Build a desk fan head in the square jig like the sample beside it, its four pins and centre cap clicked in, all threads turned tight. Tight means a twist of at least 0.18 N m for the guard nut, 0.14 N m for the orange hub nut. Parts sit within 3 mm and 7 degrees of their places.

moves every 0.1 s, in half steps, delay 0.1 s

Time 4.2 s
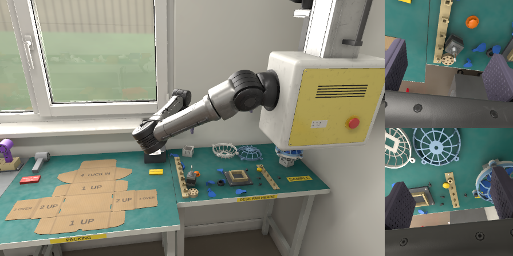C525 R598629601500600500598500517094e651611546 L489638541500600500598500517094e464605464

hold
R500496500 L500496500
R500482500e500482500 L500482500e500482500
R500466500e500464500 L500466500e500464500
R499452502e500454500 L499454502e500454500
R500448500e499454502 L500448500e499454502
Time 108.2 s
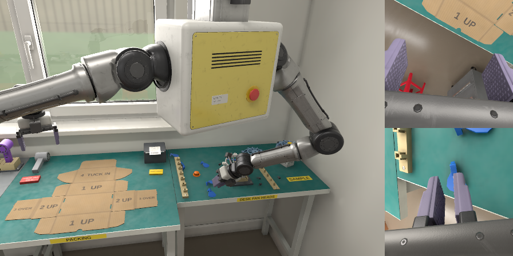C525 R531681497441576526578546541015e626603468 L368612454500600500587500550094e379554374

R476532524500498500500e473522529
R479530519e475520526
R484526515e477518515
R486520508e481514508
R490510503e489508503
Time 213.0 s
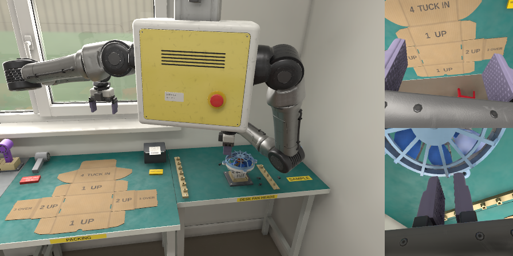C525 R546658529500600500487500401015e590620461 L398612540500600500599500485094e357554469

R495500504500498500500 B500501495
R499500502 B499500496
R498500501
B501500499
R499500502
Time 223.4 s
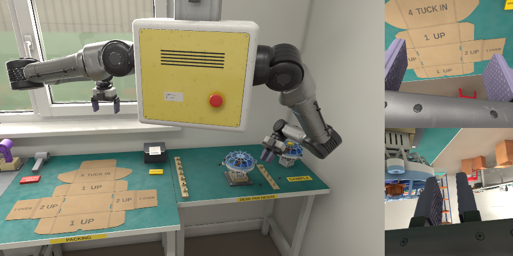C525 R591664518449572453568501427020e618604462 L400612541500600500599500484094e357554472

R498572499
R499546498
R499522498
R500508500
hold
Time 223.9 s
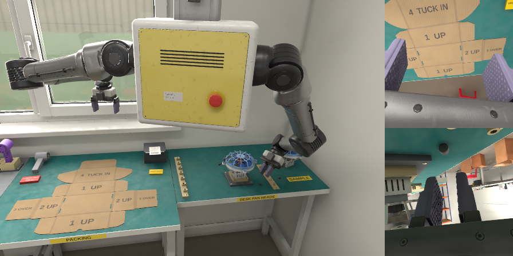C525 R591680517448570451569500427020e610607469 L399612541500600500599500484094e357554472

hold
R494514495497500503500
R489530491492502509500
R484536488492502509500
R483534486493500506500
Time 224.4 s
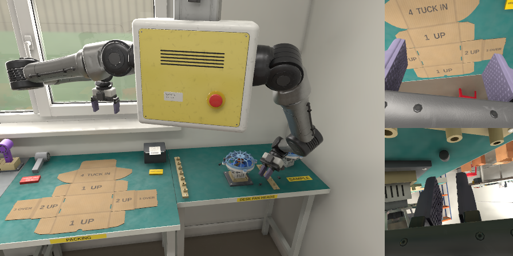C525 R590684516446568450568500427020e607608472 L400612541500600500599500484094e357554472

R487528485
R488518489499500502500
R493510492
hold
hold
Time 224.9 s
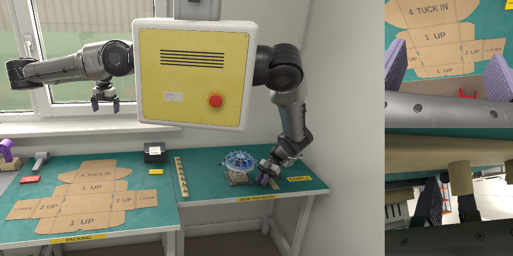C525 R586690513444564448568500427020e601609475 L399612541500600500599500484094e357554472

R501498502500500500486
hold
hold
hold
hold
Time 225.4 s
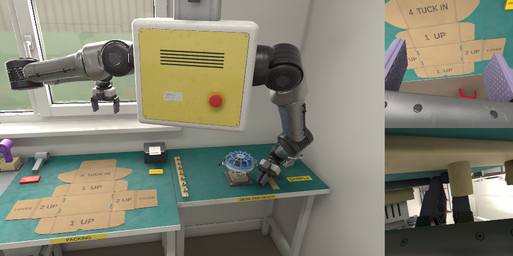C525 R587690513444564448568500427011e601609475 L399612541500600500599500484094e357554472

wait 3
R500480500504502499500
R501458502508502500500
R502442501519506501500
R499432504530510501500
R498422507541508504500
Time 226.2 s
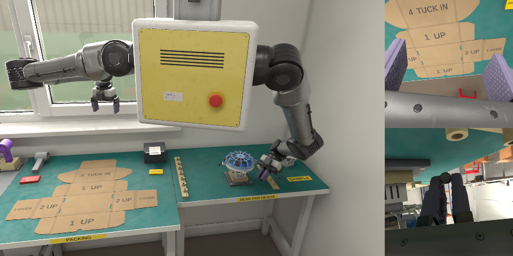C525 R587682514443568454566505425011e609610465 L399612541500600500599500484094e357554472

R497412511557498510500e562478414
R497418518569482515500
R499444519574460515500
R498474521573444513500
R496492522568438511500
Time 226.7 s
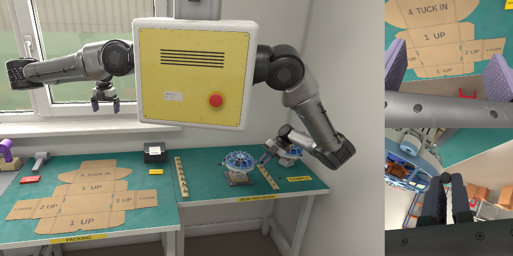C525 R586662517439578488571548449011e623605445 L400612541500600500599500484094e357554472

R498498521565436508500
R498500520566436503500
R498500520565436501500
R498502520565436501500
R500500521566436499500
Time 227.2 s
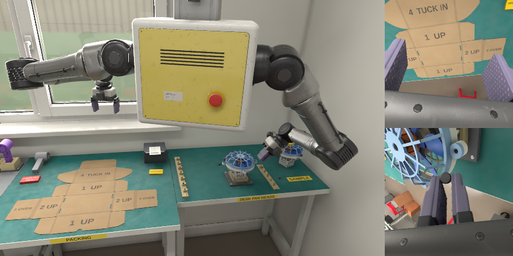C525 R586661523438578500574559532011e624604444 L399612541500600500599500484094e357554472

R498500520566436497500
R497500518565436495500
R497500518565436493500
R498506515557446493500
R501518510534468496500
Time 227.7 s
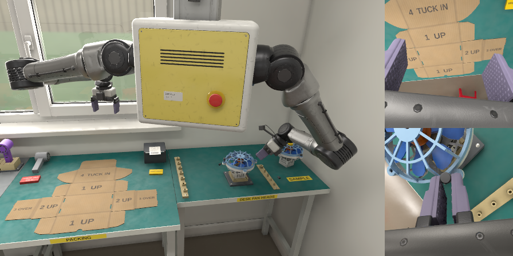C525 R585661528437577510535516592011e623604445 L399612541500600500599500484094e357554472

R501524504514486498500
R500516500
hold
R500500500
hold
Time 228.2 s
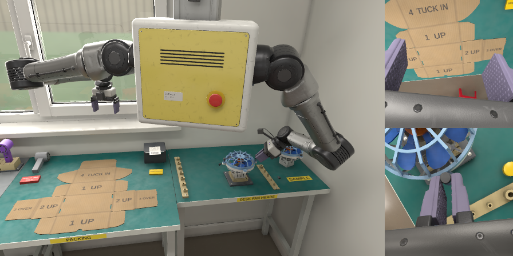C525 R585665529437577513521500598011e622606446 L399612541500600500599500484094e357554472

hold
R500506500498500499500
R500510500495500497500
R500508500
R500506500
hold
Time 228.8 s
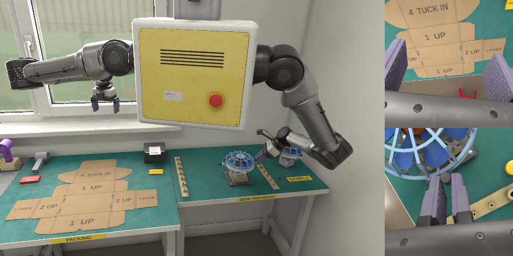C525 R585666530438578511521502598011e621606447 L399612541500600500599500484094e357554472

hold
R500500500500500500510
R500500500500500500507
hold
hold
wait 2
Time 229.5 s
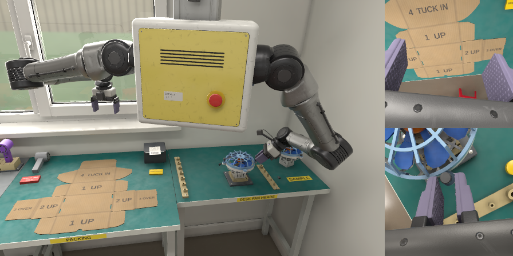C525 R585667529438578511521502598018e621606447 L399612541500600500599500484094e357554472

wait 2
R500480500
R498456501501500498503
R490434507509496489500
R475428514520490477500
R451454525535482456500
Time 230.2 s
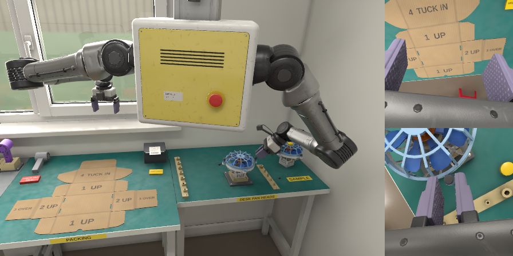C525 R584658530441580513520499598018e625603445 L400612541500600500599500484094e357554472

R433488535545474436500
R422502538549470427500e457532536
R424500540545468422500e440540543
R427498541540468419500
R427496543535468416500
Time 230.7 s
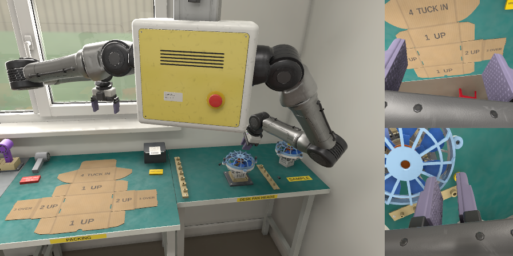C525 R567653539486592538483460590021e618608453 L399612541500600500599500484094e357554472

R427496541530472412500
R426496539525474409500
R426506537519478411500
R431524535516482414500
R447560526511488434500
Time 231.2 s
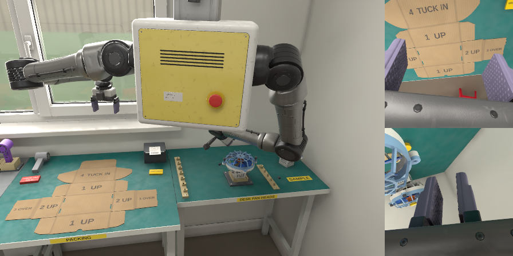C525 R547653550541567562431477569021e593614473 L399612541500600500599500484094e357554472

R467590514506494458500
R487606504501498481500
R498602499
R501578498
R501550498
